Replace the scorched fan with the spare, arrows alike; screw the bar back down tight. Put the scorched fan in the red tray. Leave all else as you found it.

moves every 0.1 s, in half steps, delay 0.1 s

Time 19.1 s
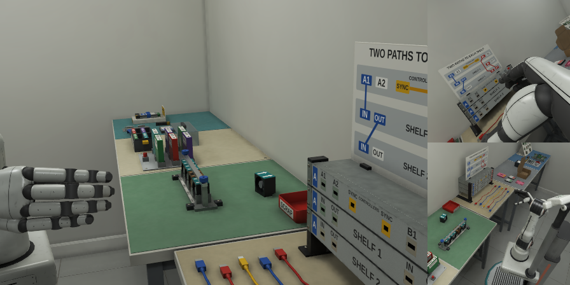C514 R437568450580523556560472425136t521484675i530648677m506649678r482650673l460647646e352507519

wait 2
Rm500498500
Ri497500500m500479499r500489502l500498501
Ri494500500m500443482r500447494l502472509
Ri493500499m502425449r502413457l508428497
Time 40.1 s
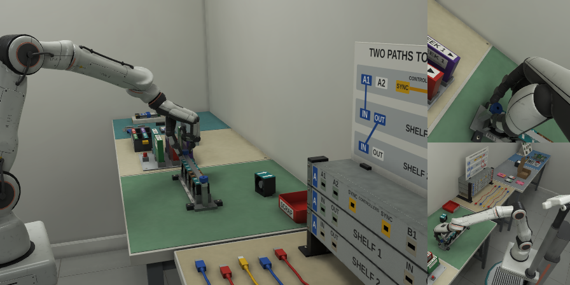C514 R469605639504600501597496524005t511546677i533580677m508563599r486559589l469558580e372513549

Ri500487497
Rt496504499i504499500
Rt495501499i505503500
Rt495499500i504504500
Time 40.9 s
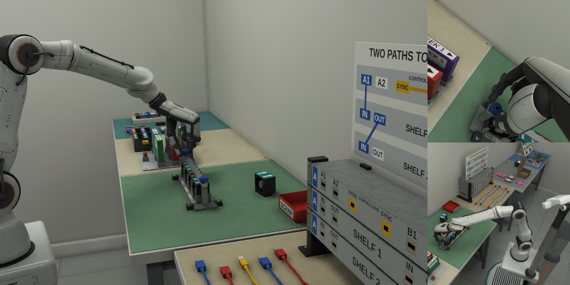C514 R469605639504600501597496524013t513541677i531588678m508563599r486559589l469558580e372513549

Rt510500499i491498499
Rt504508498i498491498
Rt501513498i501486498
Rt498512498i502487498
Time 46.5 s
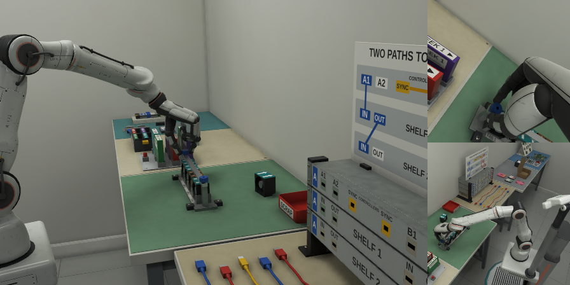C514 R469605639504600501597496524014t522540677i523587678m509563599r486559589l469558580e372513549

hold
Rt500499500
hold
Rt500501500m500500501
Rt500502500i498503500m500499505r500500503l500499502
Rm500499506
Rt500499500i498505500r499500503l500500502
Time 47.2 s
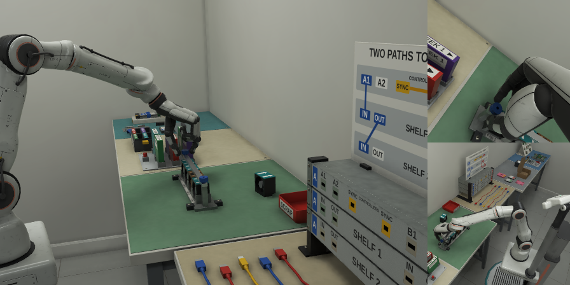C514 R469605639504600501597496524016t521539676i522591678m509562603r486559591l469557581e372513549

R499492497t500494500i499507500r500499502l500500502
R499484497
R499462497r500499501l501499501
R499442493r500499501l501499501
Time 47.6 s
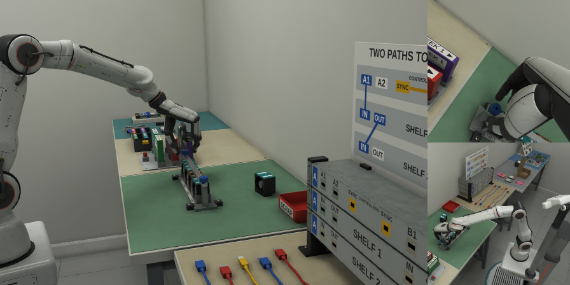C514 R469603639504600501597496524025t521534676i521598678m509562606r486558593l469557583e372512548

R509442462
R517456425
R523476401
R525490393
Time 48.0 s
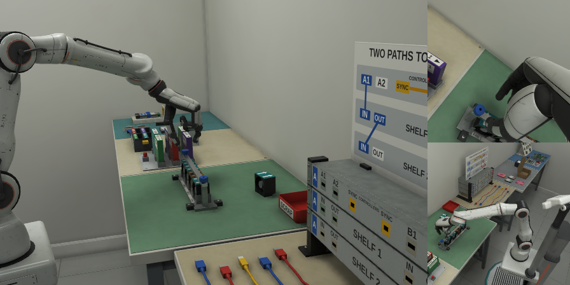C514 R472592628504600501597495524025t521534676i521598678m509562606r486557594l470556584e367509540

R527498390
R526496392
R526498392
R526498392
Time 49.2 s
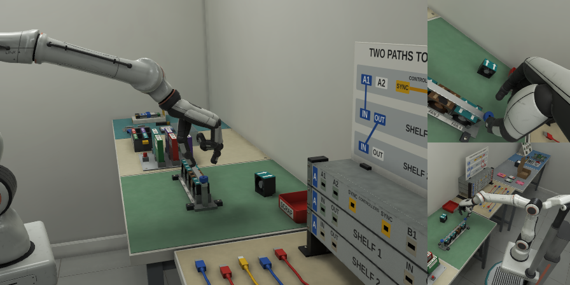C514 R487594565504600502597496524025t521534676i521599678m509562606r486557594l470556584e357507525

R498500499
hold
hold
hold
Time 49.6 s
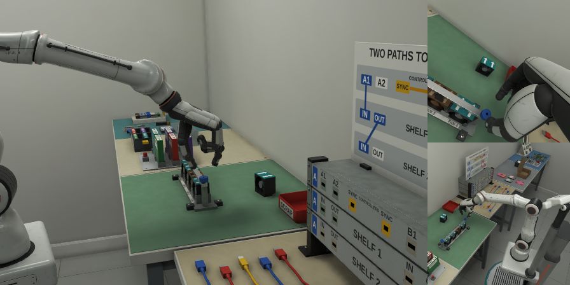C514 R487594565504600501597496524025t521534676i521599678m509562606r486557594l470556584e357507525

hold
R499500502
hold
hold
hold
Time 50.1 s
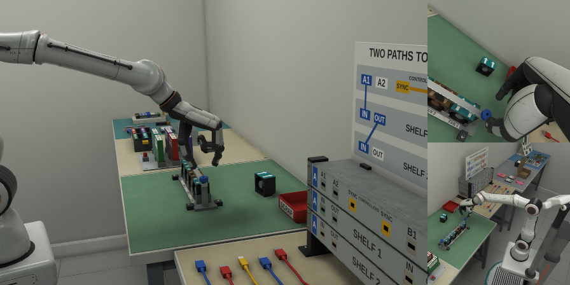C514 R487594565504600501597496524025t521534676i521599678m509562606r486557594l470556584e357507525

R496514498
R494530499
R494536499
R496530498
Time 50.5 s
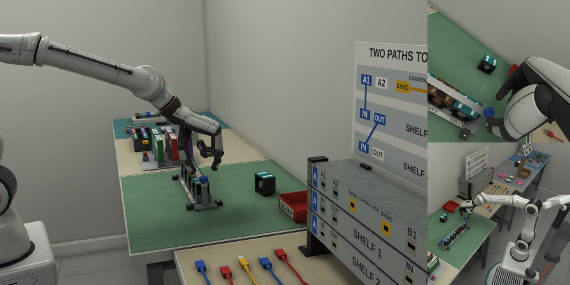C514 R487599565504600501597496524025t521534676i521599678m509562606r486557594l470556584e358507526

R498528499
R498524499
R498516499
hold
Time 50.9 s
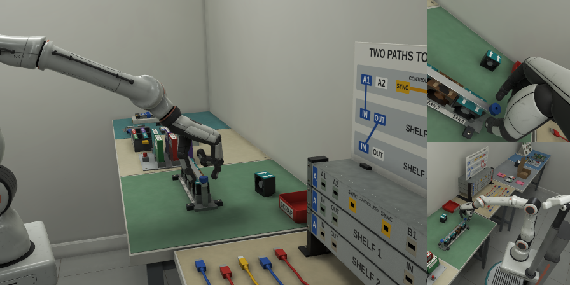C514 R486605565504600501597496524025t521534676i521599678m509562606r486557594l470556584e360507526

hold
Rt500503500i500498500
Rt500505500i500496500
Ri500496500
Rt500504500i500496500
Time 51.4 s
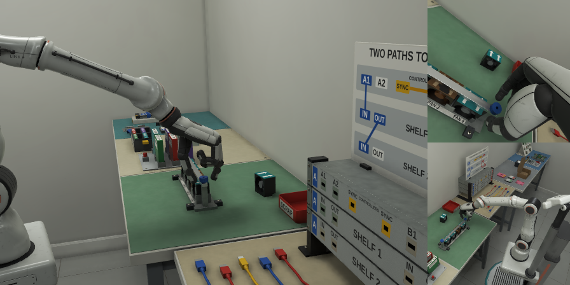C514 R486605565504600501597496524020t521538676i522596678m509562606r486557594l470556584e360507526

Rt500503500i500496500
Rt500503500i500496500
Rt500504500i500495500
Rt500504500i500495500
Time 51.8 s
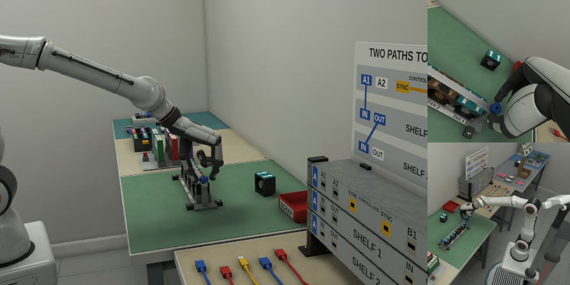C514 R486605565504600501597496524013t522542676i522591678m509562606r486557594l470556584e360507526

Rt500504500i500495500
Rt500499500i500495500
Rt500501500i500498500
Rt500505498i500495498m500500498r500500498l500500499
Rt501510497i501492497m500499495r500500496l501500496
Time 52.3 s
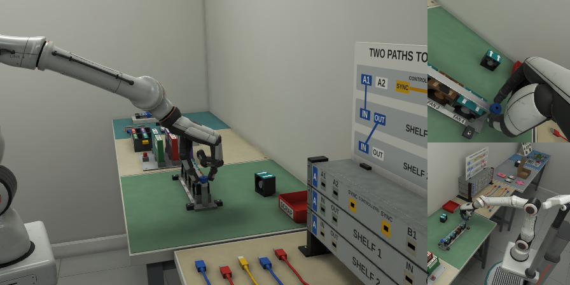C514 R486605565504600501597496524010t522543677i522587678m509562605r486557594l470556584e360507526

Rt500510497i501491497r500500496
Rm500500495r500500496l501501496
Rm500500495r500500496l501501497
Rr500500496l501501497
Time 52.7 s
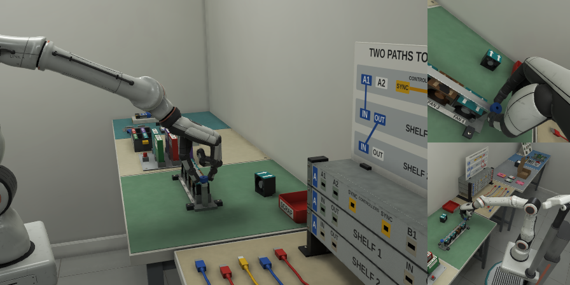C514 R486605565504600501597496524009t522545676i522586678m509562599r486557588l470557579e360507526

Rm500500496r500501496l500501497
Rm500500496r500501496l500501497
Rt501510498i502491498m500500502r500500501l500500501
Rt500500499i500501499m500500505r500499504l501499504
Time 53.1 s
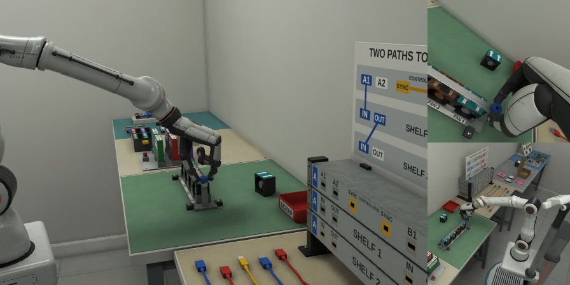C514 R486605565504600501597496524008t522545676i522586678m509562595r486557584l470558576e360507526

Rt500495500i500505500m500500506r500499506l501499505
Rm500500505r500500505
Rl500500503
Rm500501503r500500503
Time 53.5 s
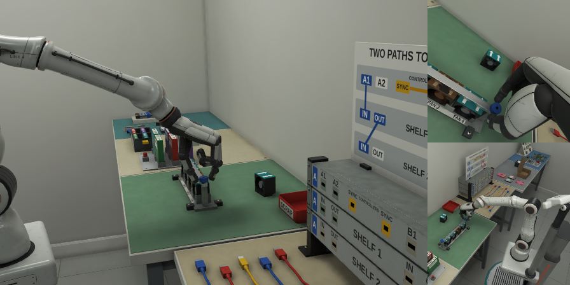C514 R486605565504600501597496524015t521540676i522591678m509562603r487557591l470557582e360507526

Rl500500502
Rt500503500i500497500m499501502r500500502
Rt500508499i500491499m499500502r500500502l501500501
Rt501514497i501486497l501500501
Rt498513497i501487497m500500502
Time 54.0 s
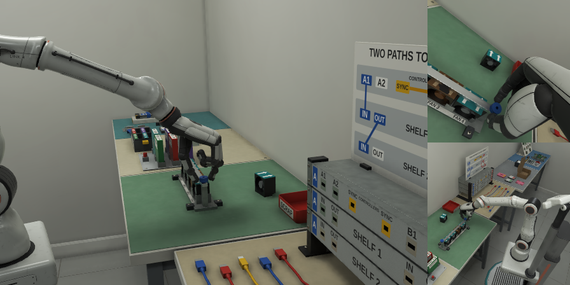C514 R486605565504600501597496524010t522544676i522587678m509563605r487556594l470557583e360507526

Ri502488497r500500501l500500501
Rt497512498i503488497
Rt496513497i505488496
Rt496514497i506487496
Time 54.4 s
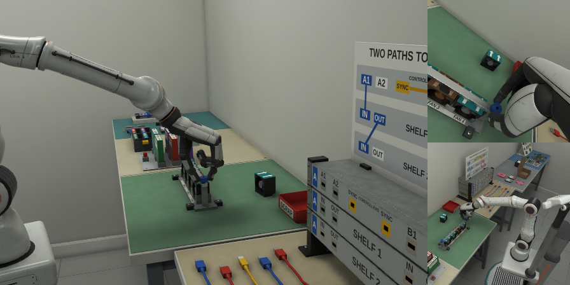C514 R486605565504600501597496524008t519545676i524586678m509563607r487556595l470557584e360507526

Rt496515497i506486496l500500501
Rt496516497i504486496m500500501r500500501
Rt498516498i502486497
Rt500516498i501486497
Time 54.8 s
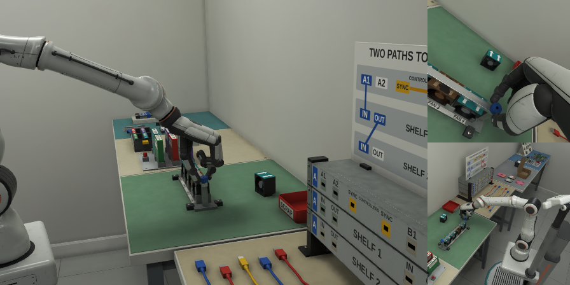C514 R486605565504600501597496524003t509548676i533582678m509563607r487556596l470557585e360507526

Rt497504500i504498500
Rt496501500i504501500
Rt496499500i504503500
Rt499498499i502504500
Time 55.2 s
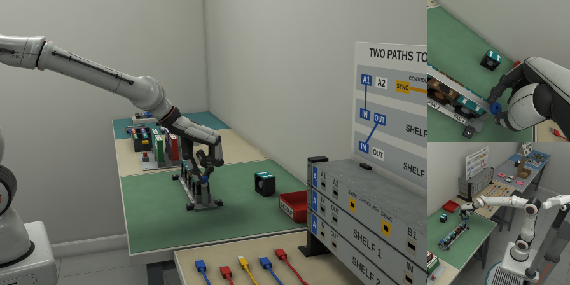C514 R486605565504600501597496524000t503550677i539580678m509563608r487556596l470557585e360507526

Rt505494500i495507500
Rt512491500i488509500
Rt516492500i485507500
Rt513497499i489502499
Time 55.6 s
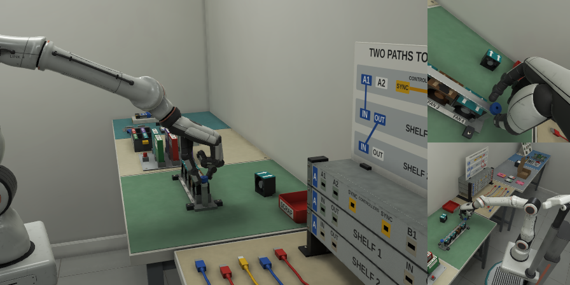C514 R486605565504600501597496524012t512543676i531589678m509563608r487556596l470557585e360507526

Rt507504499i494495499
Rt503511498i499489498
Rt502513498i501487498
Rt498512497i502487497
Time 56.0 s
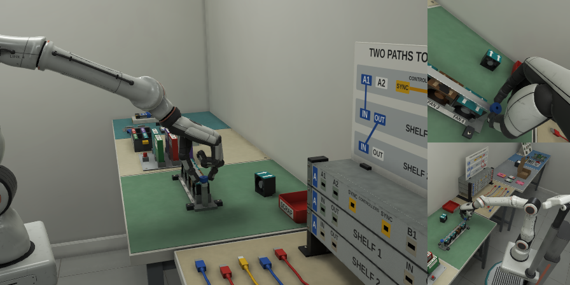C514 R486605565504600501597496524009t521545676i522587678m509563608r487556596l470557585e360507526

Ri503488497
Rt496512497i504488496
Rt496513497i505487496
Rt496514497i505487496
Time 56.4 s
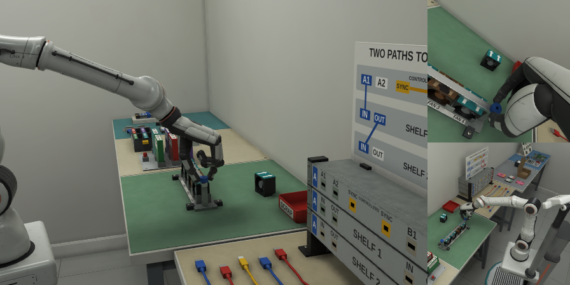C514 R486605565504600501597496524008t517545676i525586678m509563608r487556596l470557585e360507526

Rt497515497i505486496
Rt498516498i504486497
Rt499516498i502486497
Rt502516498i500487497
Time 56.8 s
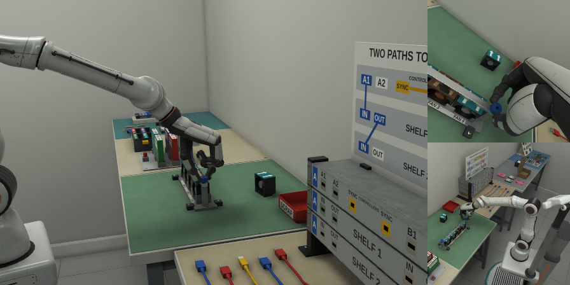C514 R486605565504600501597496524002t508549676i534581678m509563608r487556596l470557585e359507526

Rt497503500i503500500
Rt496499500i505503500
Rt497498500i504505500
Rt502495500i499507500
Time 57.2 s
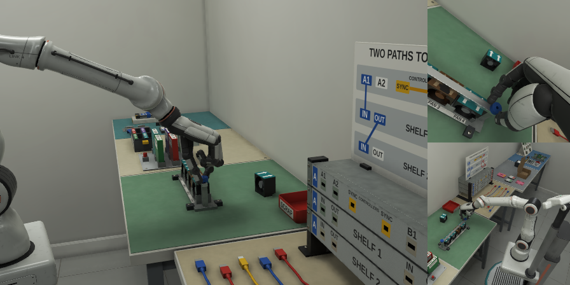C514 R486605565504600501597496524000t503550676i540580678m509563608r487556596l470557585e360507526

Rt510492500i491508500
Rt515491500i485508500
Rt515494500i486505500
Rt509501499i492498499
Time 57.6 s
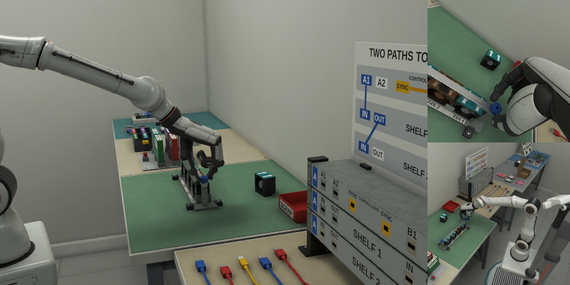C514 R486605565504600501597496524014t515541676i528590678m509563608r487556596l470557585e360507526

Rt504509498i498491498
Rt502514497i501486497
Rt498512498i501487498
Ri502488497
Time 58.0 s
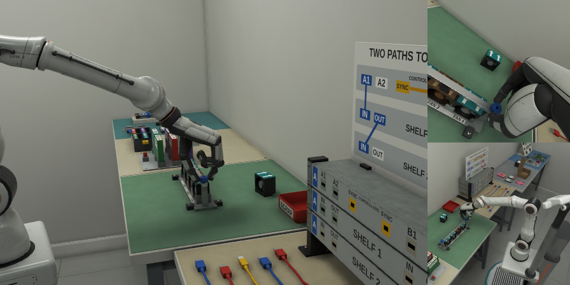C514 R486605565504600501597496524009t521545676i523586677m509563608r487556596l470557585e360507526

Rt497512497i503488497
Rt497513497i505488496
Rt496514497i506487496
Rt496515497i505486496
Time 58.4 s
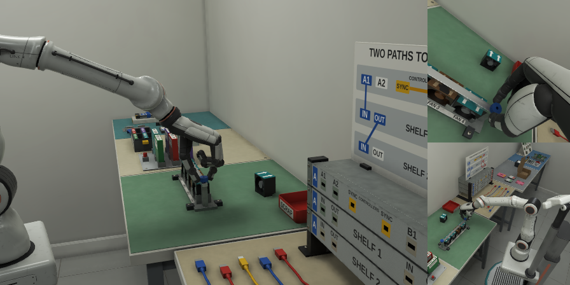C514 R486605565504600501597496524008t517545676i527585678m509563608r487556596l470557585e360507526

Rt497516497i504486496
Rt499516498i503486497
Rt501516498i501487497
Rt497504500i503499501
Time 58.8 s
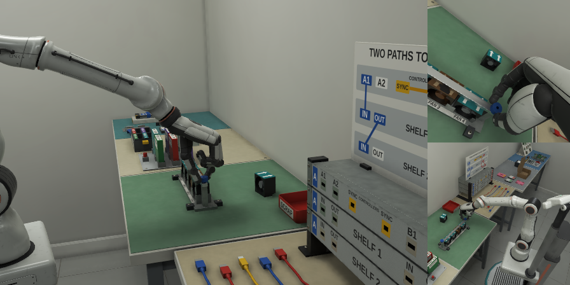C514 R486605565504600501597496524000t507550676i536579678m509563608r487556596l470557585e359507526

Rt496501499i504503500
Rt495499499i504504500
Rt499497500i501505500
Rt506493500i494508500
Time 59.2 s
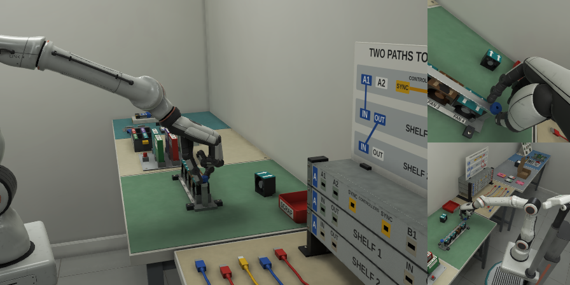C514 R486605565504600501597496524001t502550676i540581678m509563608r487556596l470557585e360507526

Rt514491500i487508500
Rt517493500i485506500
Rt512498500i490501500
Rt506506499i496494499
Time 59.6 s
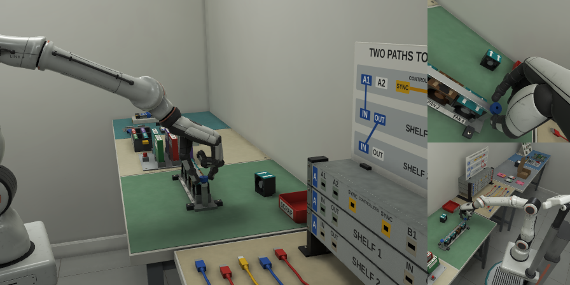C514 R486605565504600501597496524014t519541676i525590678m509563608r487556596l470557585e360507526

Rt502512498i500488498
Rt501513497i501487497
Rt498512497
Rt497512497i503488496
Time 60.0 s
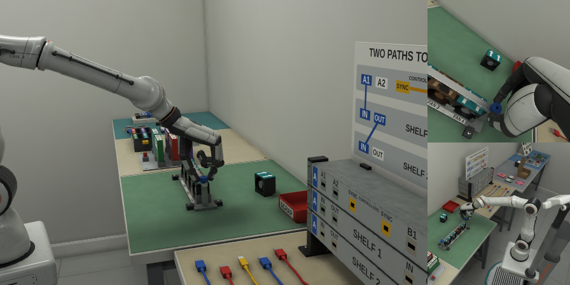C514 R486605565504600501597496524009t521545676i523586678m509563608r487556596l470557585e360507526

Rt496512497i504488496
Rt496513497i505487496
Rt496515497i505487496
Rt497516498i505486497
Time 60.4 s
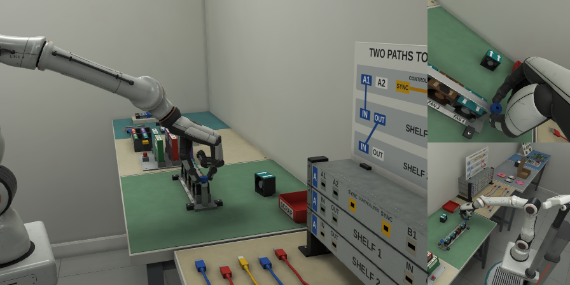C514 R486605565504600501597496524007t515545676i528585678m509563608r487556596l470557585e360507526

Rt497516498i503486497
Rt499516498i501487497
Rt502516497i500488496
Rt496502499i504500500
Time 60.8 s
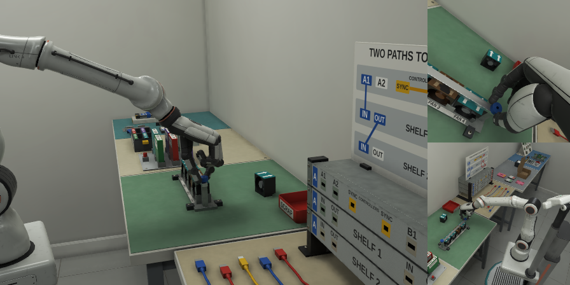C514 R486605565504600501597496524000t507550677i535579678m509563608r487556596l470557585e359507526

Rt495499499i505503500
Rt497498499i503505500
Rt503494500i497507500
Rt511492500i490509500
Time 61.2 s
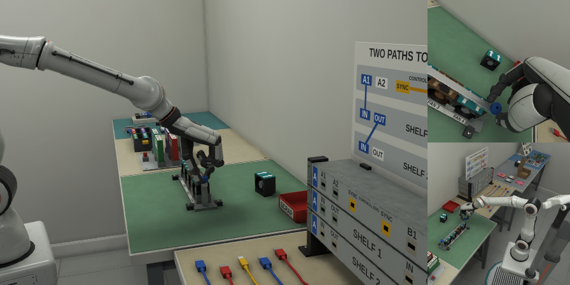C514 R486605565504600501597496524002t503549676i540582677m509563608r487556596l470557585e360507526

Rt516492500i485508500
Rt514496500i487504500
Rt508502500i493497500
Rt503510498i498490498
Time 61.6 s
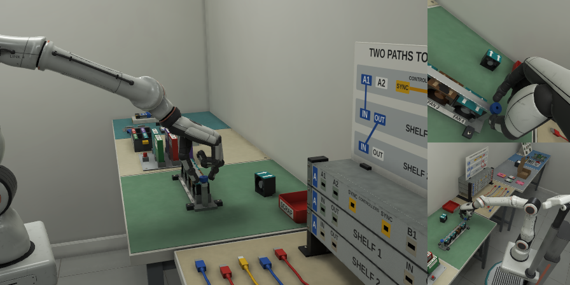C514 R486605565504600501597496524014t520541676i523591678m509563608r487556596l470557585e360507526

Rt502514497i501486497
Rt498512497i502487497
Ri503488497
Rt497512498i504488497
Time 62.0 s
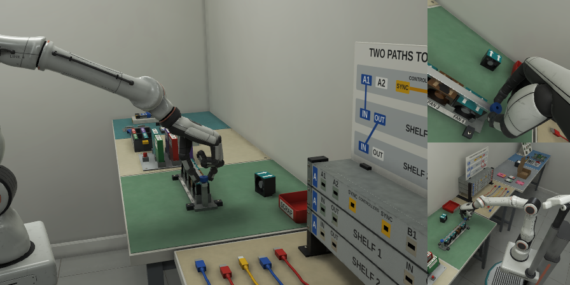C514 R486605565504600501597496524009t521545676i523586678m509563608r487556596l470557585e360507526

Rt496513497i504488496
Rt496514497i505487496
Rt496515497i505486496
Rt497516498i504486497
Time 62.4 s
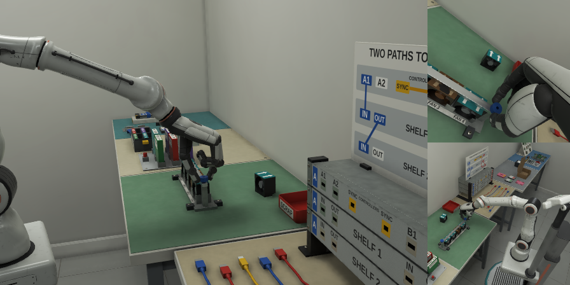C514 R486605565504600501597496524006t514546676i529584678m509563608r487556596l470557585e360507526

Rt498516498i502486497
Rt501516498i501487497
Rt496504500i503499500
Rt496500500i505502500
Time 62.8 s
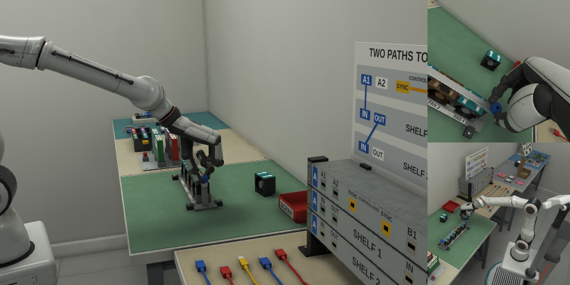C514 R486605565504600501597496524000t506550677i537578678m509563608r487556596l470557585e359507526

Rt496499499i504504500
Rt501496499i500506500
Rt508492500i492508500
Rt515491500i486508500
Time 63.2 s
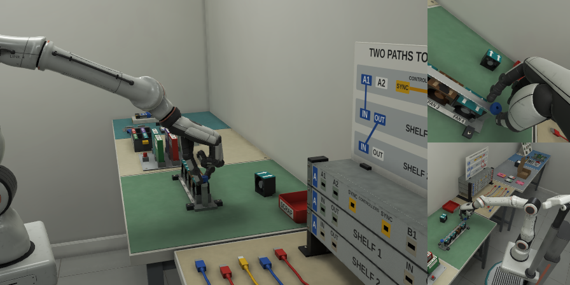C514 R486605565504600501597496524004t504548676i539584678m509563608r487556596l470557585e360507526

Rt515493500i485506500
Rt510500499i491500499
Rt505507499i497492499
Rt502513498i500487498
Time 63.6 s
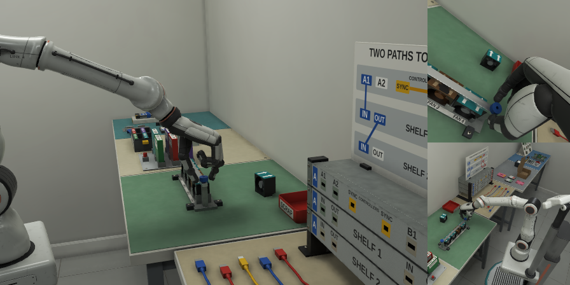C514 R486605565504600501597496524013t521542676i523589677m509563608r487556596l470557585e360507526

Rt499513497i502487497
hold
Rt497512497i503488496
Rt497513497i504488496
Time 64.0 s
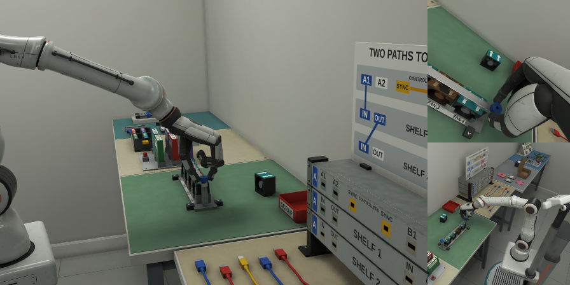C514 R486605565504600501597496524008t520545676i523586678m509563608r487556596l470557585e360507526

Rt496514497i505487496
Rt496515498i505487497
Rt496516498i504486497
Rt498516498i503486497
